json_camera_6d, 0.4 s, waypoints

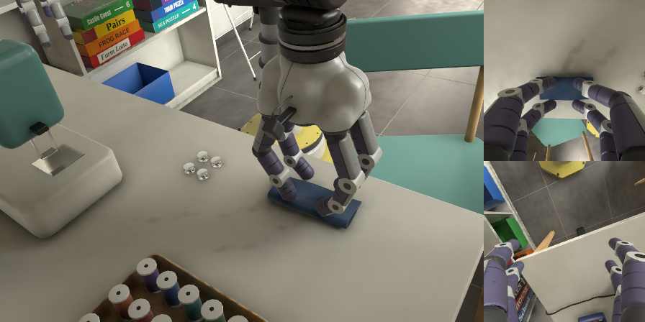R -543 -382 1168, 13 76 64, 53 49 -69, 202, tips 29 -117 235, 29 116 235, -29 116 235, -29 -116 235. L 119 39 685, 13 76 63, -80 -30 52, 38, tips 29 32 235, 29 -32 235, -29 -32 234, -29 32 235. Camera 516, -13 -76 -64
{"right": {"position": [-0.543, -0.382, 1.168], "rotation": [0.838, -0.426, 0.341, 0.530, 0.489, -0.693], "gripper": 0.202, "thumb": [0.029, -0.117, 0.235], "index": [0.029, 0.116, 0.235], "middle": [-0.029, 0.116, 0.235], "ring": [-0.029, -0.116, 0.235]}, "left": {"position": [0.119, 0.039, 0.685], "rotation": [-0.582, 0.573, -0.576, -0.803, -0.295, 0.518], "gripper": 0.038, "thumb": [0.029, 0.032, 0.235], "index": [0.029, -0.032, 0.235], "middle": [-0.029, -0.032, 0.234], "ring": [-0.029, 0.032, 0.235]}}

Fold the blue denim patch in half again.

{"right": {"position": [-0.543, -0.382, 1.168], "rotation": [0.838, -0.426, 0.340, 0.530, 0.489, -0.693], "gripper": 0.202, "thumb": [0.029, -0.117, 0.235], "index": [0.029, 0.116, 0.235], "middle": [-0.029, 0.116, 0.235], "ring": [-0.029, -0.116, 0.235]}, "left": {"position": [0.117, 0.052, 0.693], "rotation": [-0.555, 0.584, -0.592, -0.822, -0.276, 0.498], "gripper": 0.038, "thumb": [0.029, 0.032, 0.235], "index": [0.029, -0.032, 0.235], "middle": [-0.029, -0.032, 0.234], "ring": [-0.029, 0.032, 0.235]}}
